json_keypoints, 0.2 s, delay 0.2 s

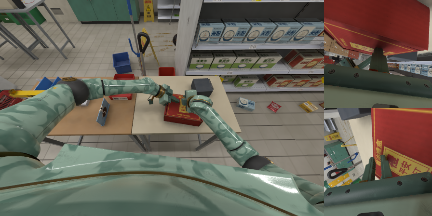R 500 -82 921, 68 18 -71, -68 -20 -70, 14. L 479 -35 914, 11 -77 -63, 99 13 1, 0. Base. Camera 104 9 1449, 51 6 -86, 13 -99 0
{"right": {"points": [418.3, -104.1, 1006.3, 511.6, -79.0, 933.2, 488.3, -85.9, 909.1]}, "left": {"points": [466.1, 57.3, 990.4, 489.1, -33.3, 914.4, 469.3, -35.9, 914.1]}, "base": [0.0, 0.0, 0.000]}

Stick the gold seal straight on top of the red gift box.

{"right": {"points": [418.9, -104.5, 1003.4, 512.1, -79.3, 930.1, 488.6, -86.3, 905.9]}, "left": {"points": [466.3, 57.3, 985.3, 488.9, -32.4, 908.2, 469.1, -35.0, 908.0]}, "base": [0.1, -0.3, 0.001]}
